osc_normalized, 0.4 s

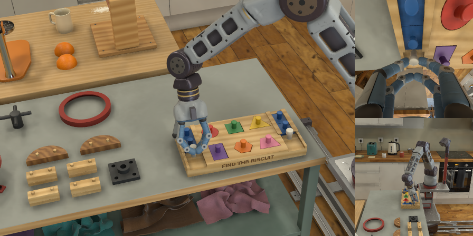R 766 -215 70, 2 34 -94, -100 6 0, 15, tips 18 -15 146, 18 16 147, -18 6 143, -18 -6 142. Base. Camera 1068 931 1126, -17 -76 -62, -97 26 -5

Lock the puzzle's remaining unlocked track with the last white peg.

[0.002, -0.001, -0.031, 0.000, 0.000, 0.000, 1.00, 0.000, -0.030, 0.011, 0.000, 0.047, 0.016, 0.000, 0.013, 0.010, 0.000, -0.016, 0.009, 0.000, 0.000, 0.000]
